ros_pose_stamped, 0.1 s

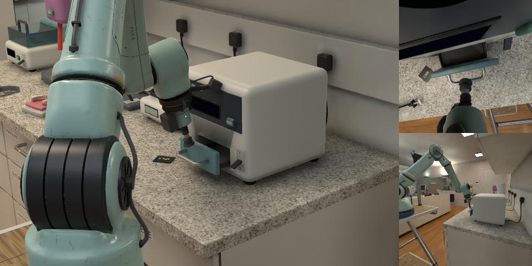R 696 311 84, 26 0 -97, 0 -100 0, 40. Camera -66 -772 615, 55 75 -36, 80 -60 -3
pose: {position: {x: 0.6958, y: 0.3111, z: 0.0844}, orientation: {x: -0.992, y: 0.000, z: -0.129, w: 0.000}}
gripper: {position: 0.0400}

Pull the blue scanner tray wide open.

pose: {position: {x: 0.7012, y: 0.3104, z: 0.0650}, orientation: {x: -0.991, y: -0.004, z: -0.131, w: 0.003}}
